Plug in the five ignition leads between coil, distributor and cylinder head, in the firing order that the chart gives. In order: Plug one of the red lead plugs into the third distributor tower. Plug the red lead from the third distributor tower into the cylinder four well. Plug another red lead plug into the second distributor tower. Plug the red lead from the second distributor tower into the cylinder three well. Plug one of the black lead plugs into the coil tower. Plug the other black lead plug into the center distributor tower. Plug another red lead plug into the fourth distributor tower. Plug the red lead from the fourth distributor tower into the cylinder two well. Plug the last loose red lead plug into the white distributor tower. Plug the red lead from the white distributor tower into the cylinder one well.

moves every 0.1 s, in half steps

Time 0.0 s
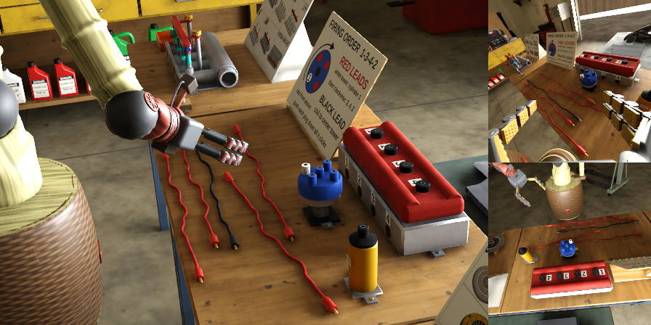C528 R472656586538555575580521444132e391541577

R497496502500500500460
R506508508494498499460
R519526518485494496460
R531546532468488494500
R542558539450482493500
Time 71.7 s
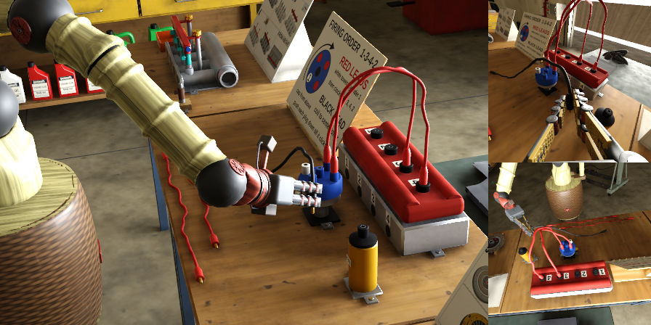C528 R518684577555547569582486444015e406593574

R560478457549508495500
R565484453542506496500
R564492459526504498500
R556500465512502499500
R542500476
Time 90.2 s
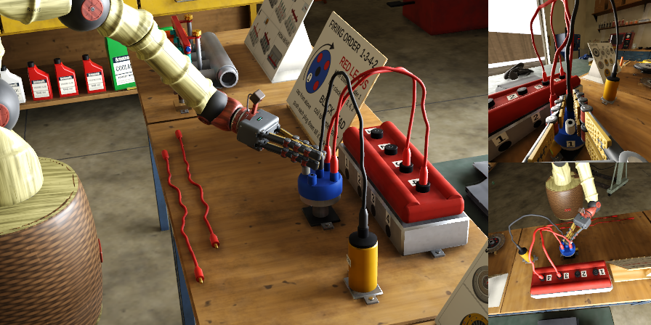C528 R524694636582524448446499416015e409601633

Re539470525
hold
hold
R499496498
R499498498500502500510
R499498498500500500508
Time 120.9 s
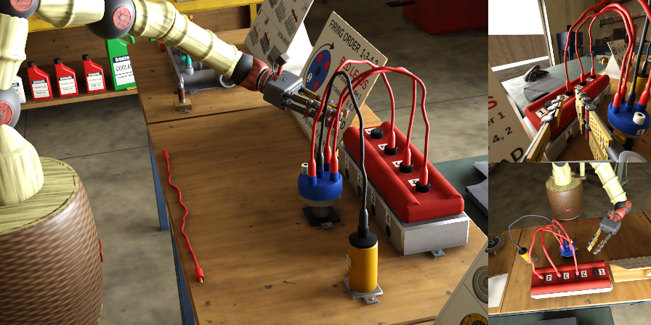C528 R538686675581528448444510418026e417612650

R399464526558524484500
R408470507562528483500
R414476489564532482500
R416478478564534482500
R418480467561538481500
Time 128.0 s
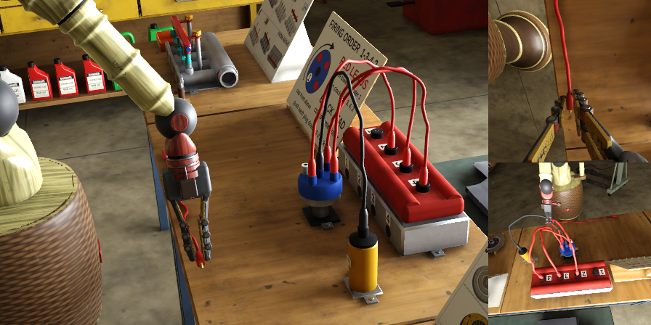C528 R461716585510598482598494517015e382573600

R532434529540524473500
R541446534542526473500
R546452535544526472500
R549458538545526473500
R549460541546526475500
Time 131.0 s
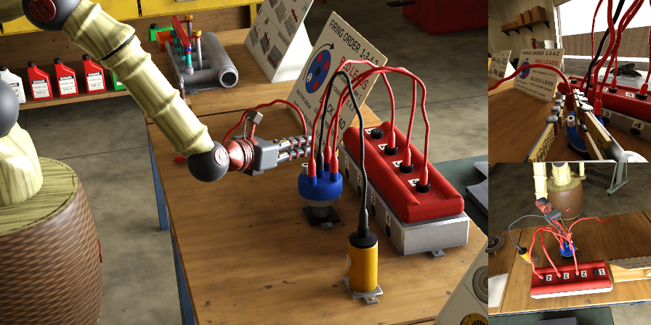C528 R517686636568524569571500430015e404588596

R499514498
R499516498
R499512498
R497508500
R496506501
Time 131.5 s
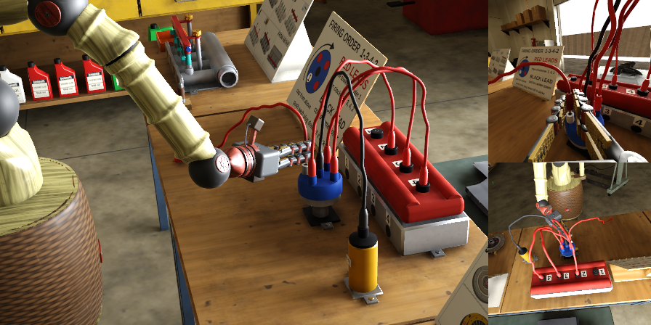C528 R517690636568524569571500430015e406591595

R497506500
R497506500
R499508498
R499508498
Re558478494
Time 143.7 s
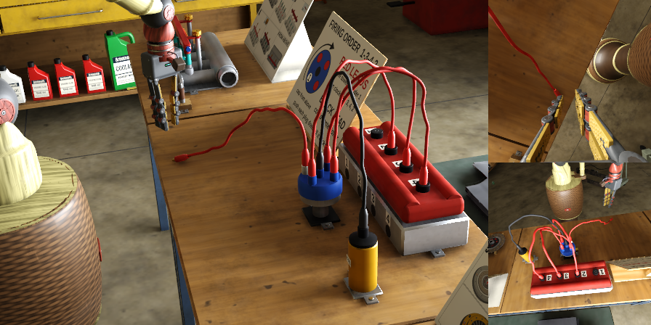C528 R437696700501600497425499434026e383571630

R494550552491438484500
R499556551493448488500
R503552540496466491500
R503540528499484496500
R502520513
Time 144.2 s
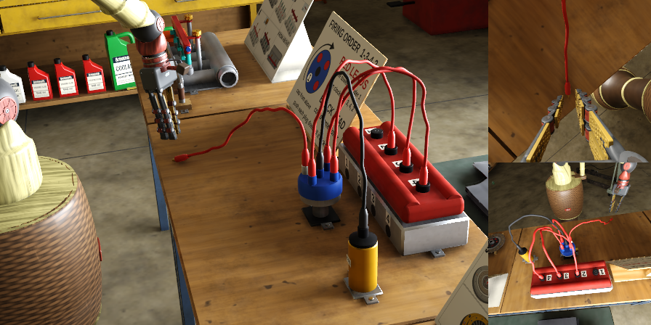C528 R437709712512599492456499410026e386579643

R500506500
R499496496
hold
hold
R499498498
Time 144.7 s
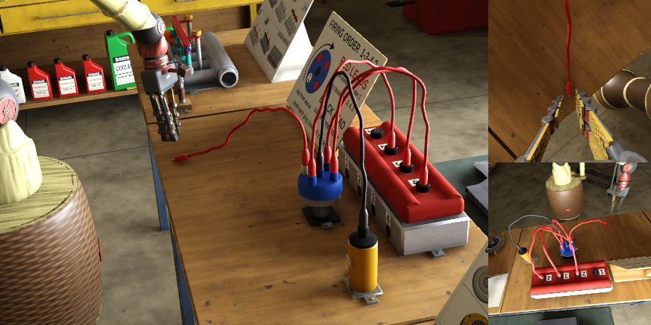C528 R437710712512599493456500410026e386579644

hold
R499498496
hold
hold
R499496498
hold
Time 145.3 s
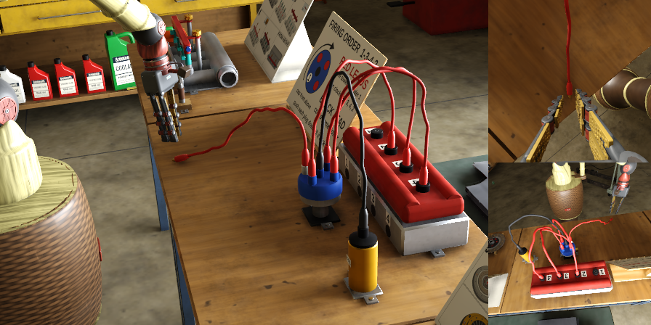C528 R437710712512599494455500410026e386580644

R502506496
R510520493
R516534488
R519542488
R516542488500502497500
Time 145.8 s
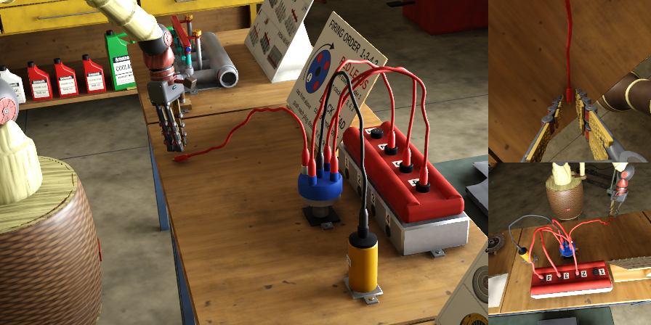C528 R441718711512599493455499411026e389583646

R511538492
R505528494502500499500
R504520495
R501510494
R499504496
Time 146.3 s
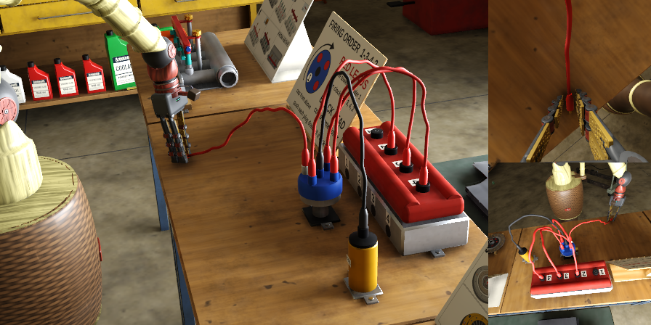C528 R443725710512599494455500411026e391587648

hold
hold
R499496498500500500474
hold
hold
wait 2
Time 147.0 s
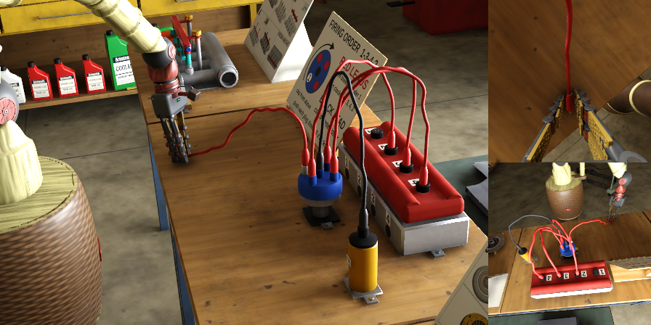C528 R443725710512599494455500411020e392587648

hold
hold
hold
hold
hold
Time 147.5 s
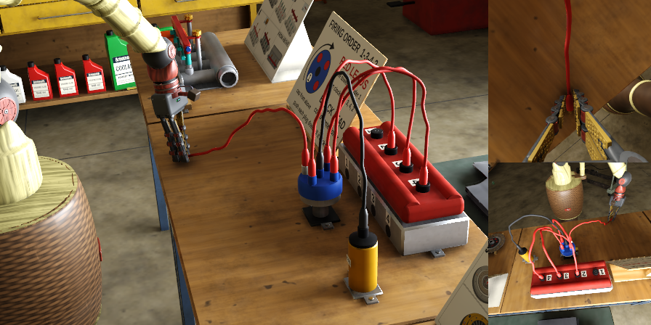C528 R443725710512599493455500411015e392587648

hold
hold
hold
hold
R498494497
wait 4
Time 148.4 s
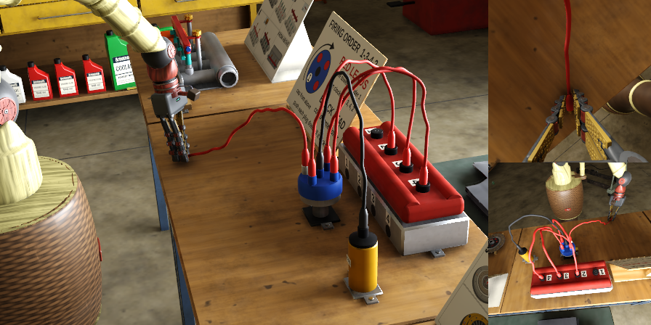C528 R442725710513599494455500411015e391587648

R500476497
R503454498
R515434494500498493500
R530430487498496487500
R557430479495494476500
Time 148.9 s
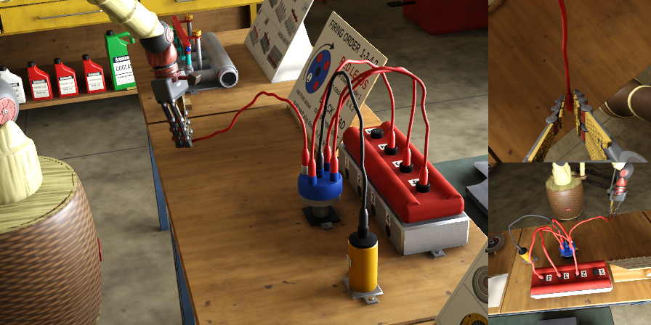C528 R447712708519598494457502410015e389581644

R578436471493490468500
R596446465491488462500
R605450463490488457500
R610454463488488454500e504508492
R610454463489488453500e508510497
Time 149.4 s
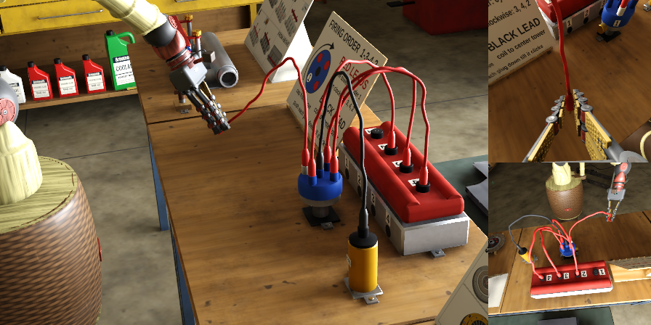C528 R473699700551585490468508406015e388578638

R610456463488488454500e513510500
R610456463488488454500
R611456461485490454500
R610456460485490454500
R613456460485490454500
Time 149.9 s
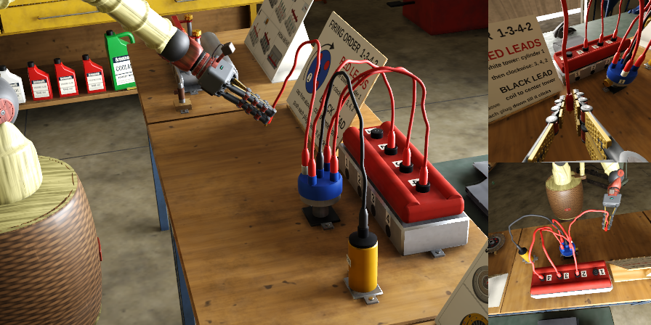C528 R502689691580558487480506402015e391584637

R611460461485490454500
R615468463485492454500
R618478466485494456500
R622488468488496467500
R623498470492496476500
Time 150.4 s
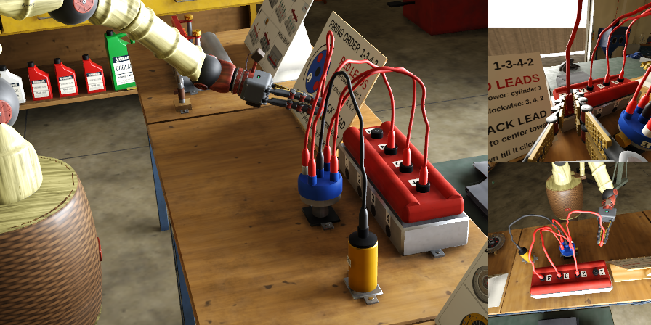C528 R533683683595527486486499401015e402598638

R617502472
R606506475
R590504480
R574504482
R555504486
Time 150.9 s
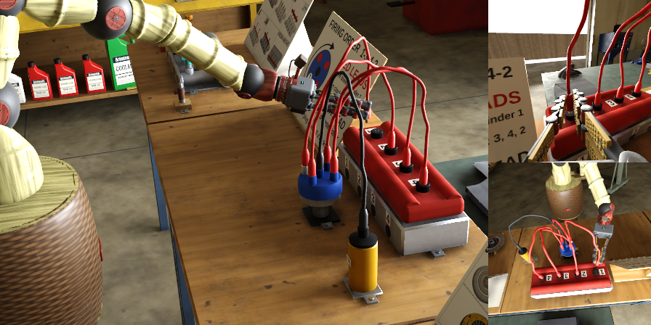C528 R557685678596524486486499401015e418608639

R540502490
R520500493
hold
R498498497
hold
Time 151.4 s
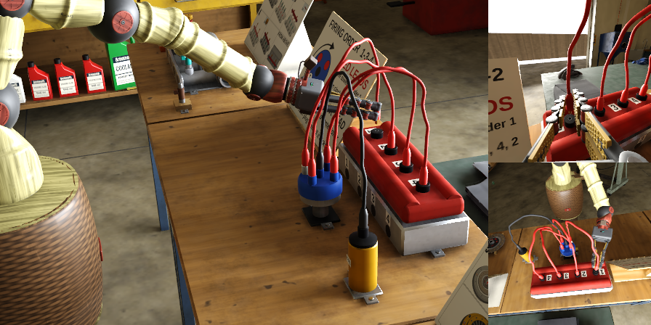C528 R561686677596524487487499401015e421610639

hold
hold
R500506497
R502514499
R502518499
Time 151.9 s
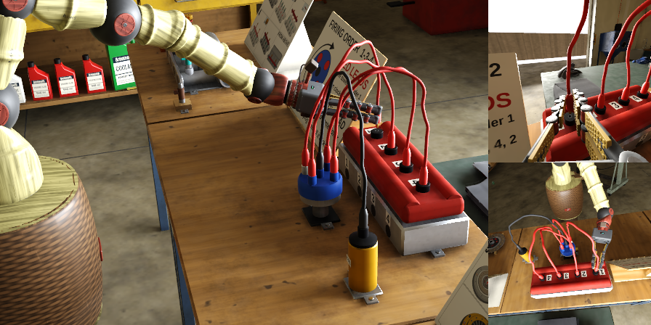C528 R562688678596524487487499401015e422612640

R500512500
R498508497
R496506495
R498506497
R498508497
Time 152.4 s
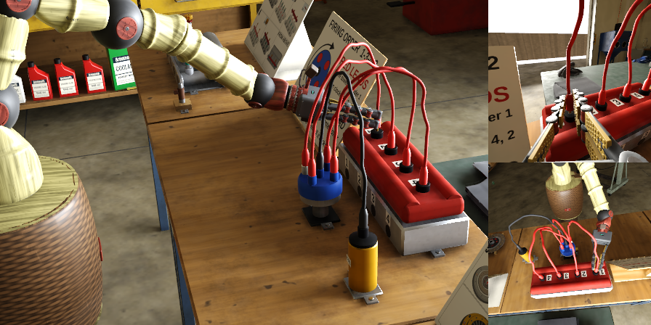C528 R562691678596523487487499401015e423614640

hold
R499504498
hold
hold
R499510498
R499518498
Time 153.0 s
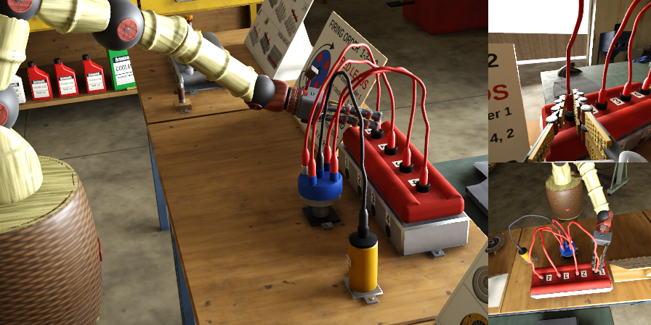C528 R562692678596523487486499401015e423615641

R499522498
R498524497
R500528497
R500530497
hold
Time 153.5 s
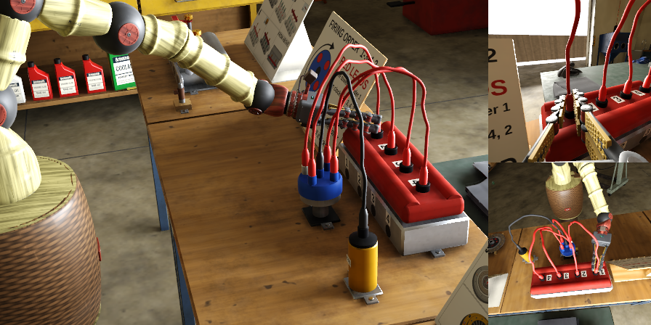C528 R562694678597522486486499401015e424617641

hold
R500514497
R499506498
R499500498
R498494497
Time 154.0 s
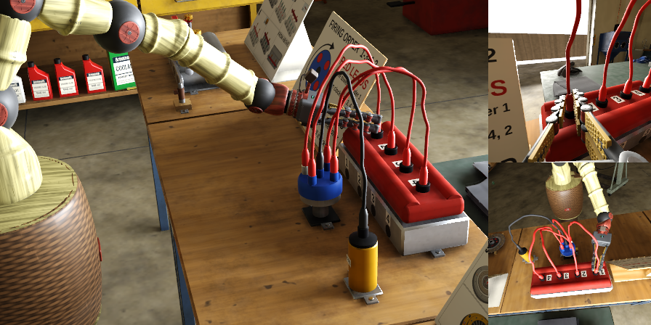C528 R562694678596523486486499401015e424616641

hold
R498494497
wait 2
R499496498
R499498498500500500511
hold
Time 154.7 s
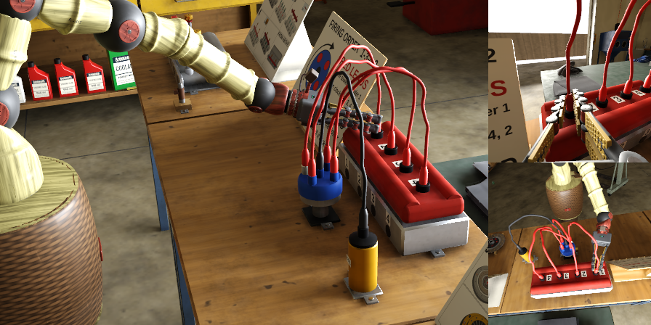C528 R562694678596523487487499401015e424616641

hold
hold
hold
hold
hold
hold
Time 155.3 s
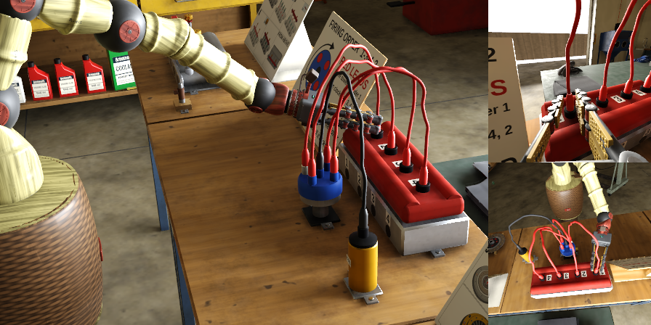C528 R562694678596524487487499401026e424616641

R474490499
R448484504
R422474509501500504500
R410468510503500510540
R401458512503500520540
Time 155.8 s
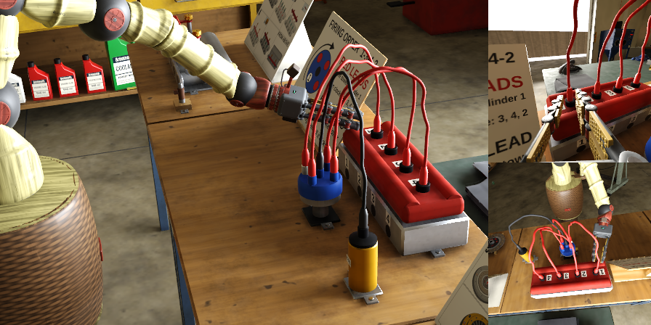C528 R548690680596527488487499401026e415607639

R398452511503502530540
R397444513505502536540
R400444513505502536540
R408446511504500535540
R418452511504500532537
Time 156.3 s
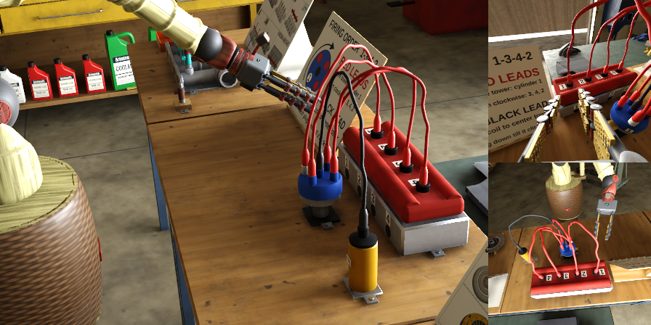C528 R523678683585552489487499401043e400581635

R433462508504502525500
R449470506502502516500
R471482502
hold
R499496498500500503500
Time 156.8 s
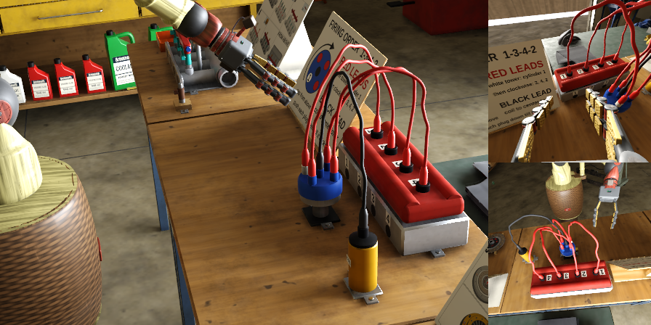C528 R512673685578562489487499401072e395571632

hold
hold
hold
hold
hold
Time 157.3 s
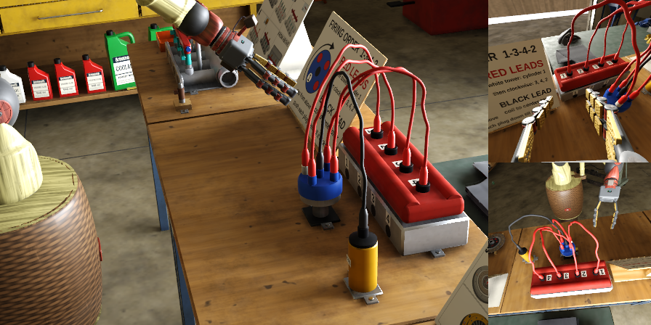C528 R512672685577563489487499401072e395570632

hold
hold
hold
hold
hold
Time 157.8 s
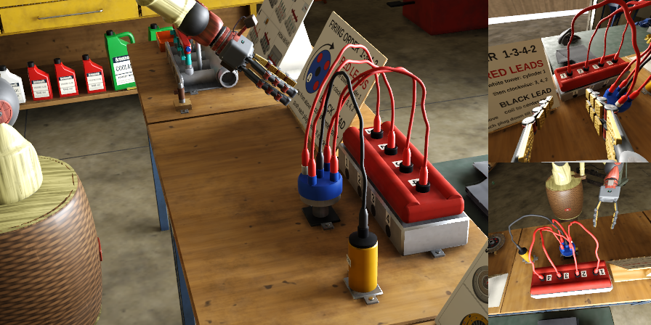C528 R512673685577563489487499401072e395570632

hold
hold
hold
hold
hold
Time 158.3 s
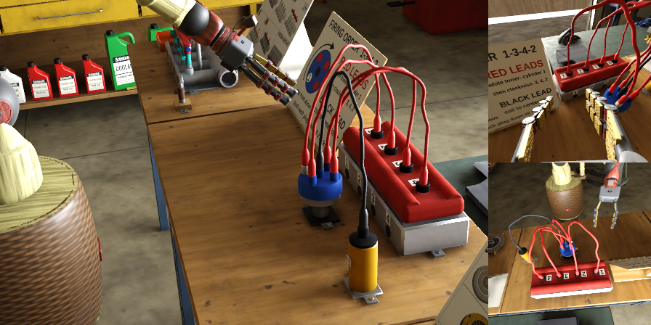C528 R512672685577563489487499401072e395570632

done
